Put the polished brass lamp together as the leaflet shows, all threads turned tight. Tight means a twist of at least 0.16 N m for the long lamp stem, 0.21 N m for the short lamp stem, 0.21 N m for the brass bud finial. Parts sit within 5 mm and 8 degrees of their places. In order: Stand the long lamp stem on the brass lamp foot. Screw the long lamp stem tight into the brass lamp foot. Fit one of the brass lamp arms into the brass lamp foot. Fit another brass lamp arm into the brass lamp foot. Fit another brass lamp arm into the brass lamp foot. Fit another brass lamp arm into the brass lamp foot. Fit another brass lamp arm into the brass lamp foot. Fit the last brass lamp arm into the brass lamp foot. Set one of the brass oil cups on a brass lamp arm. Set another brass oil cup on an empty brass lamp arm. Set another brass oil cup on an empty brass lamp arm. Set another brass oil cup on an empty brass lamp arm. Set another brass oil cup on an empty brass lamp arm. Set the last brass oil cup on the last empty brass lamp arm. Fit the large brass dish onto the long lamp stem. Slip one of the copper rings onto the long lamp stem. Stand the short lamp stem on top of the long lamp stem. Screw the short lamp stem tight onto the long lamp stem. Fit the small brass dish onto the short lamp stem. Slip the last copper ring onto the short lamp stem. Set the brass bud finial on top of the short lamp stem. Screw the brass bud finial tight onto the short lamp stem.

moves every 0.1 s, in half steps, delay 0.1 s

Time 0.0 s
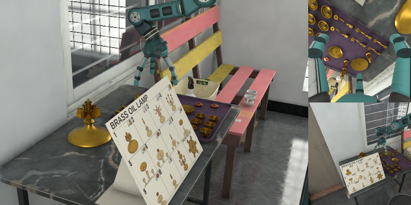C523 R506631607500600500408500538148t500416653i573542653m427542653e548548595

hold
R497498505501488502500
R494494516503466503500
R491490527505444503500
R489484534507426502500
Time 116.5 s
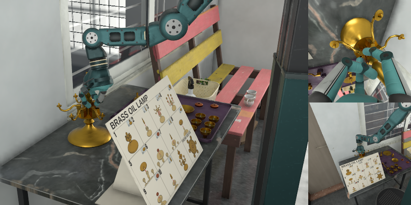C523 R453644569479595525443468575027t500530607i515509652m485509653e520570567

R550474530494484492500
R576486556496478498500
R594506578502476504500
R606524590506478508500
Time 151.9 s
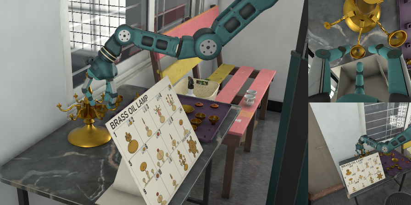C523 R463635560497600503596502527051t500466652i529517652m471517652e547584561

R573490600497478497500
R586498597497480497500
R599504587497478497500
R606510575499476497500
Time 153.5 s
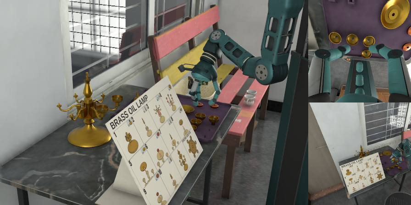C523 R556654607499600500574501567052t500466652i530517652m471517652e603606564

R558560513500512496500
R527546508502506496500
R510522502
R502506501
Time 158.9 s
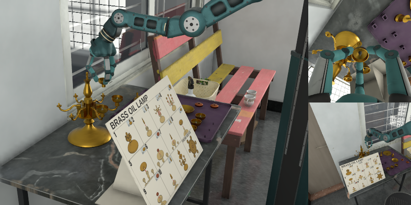C523 R457632602499600495599501489036t500475652i523514652m477513652e539571583

hold
hold
hold
hold
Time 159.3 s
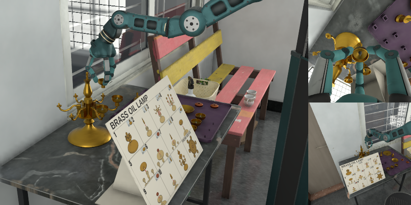C523 R457632603498600495599502488036t500475652i523514652m477513652e538570583

R500508500
R499516497
R499520497
R501520498
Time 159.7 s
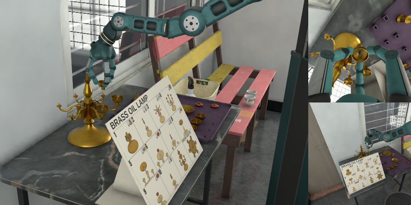C523 R457635603498600495599502488036t500475652i523514652m477513652e538570583

R501516498
R500512500
R500508500
R500508500
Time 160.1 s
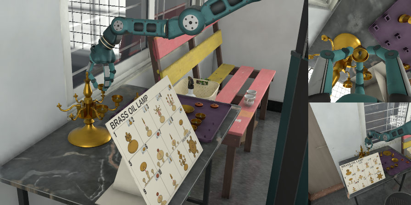C523 R457638602498600496599501488036t500475652i523514652m477513652e537569583

hold
R498502499
hold
hold
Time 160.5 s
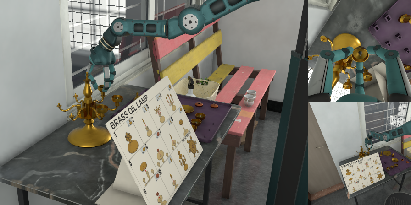C523 R457639602498600496599501488036t500475652i523514652m477513652e537569583

hold
R500502500
R501506498
R501508498
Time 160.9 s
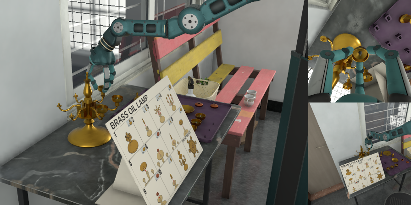C523 R457640602498600496599502488036t500475652i523514652m477513652e537569583

R500508500
hold
hold
hold
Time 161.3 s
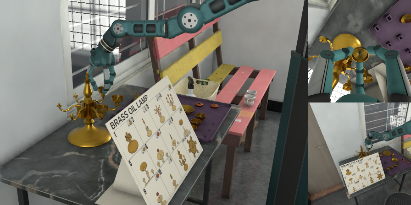C523 R457640602498600496599502488036t500475652i523514652m477513652e536568583

hold
Rt500506498i492495497m508496497
Rt500502499i497498499m503499499
R501502498500502500500t500499500i501500500m499500500
Rt500499500i501501500
R500502500500502500500t500498500i502501500m499501500
R500496500t500498500i502501500m498501500
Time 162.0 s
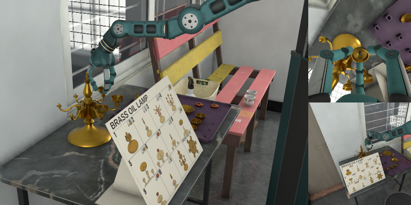C523 R457641602498600496599502487039t500473652i525514652m475514652e537568583

R498476499499500502500t500493500i505503500m495503500
R504460500501494503500i504502500
R533464495502484501500
R564478490501474498500t500498500
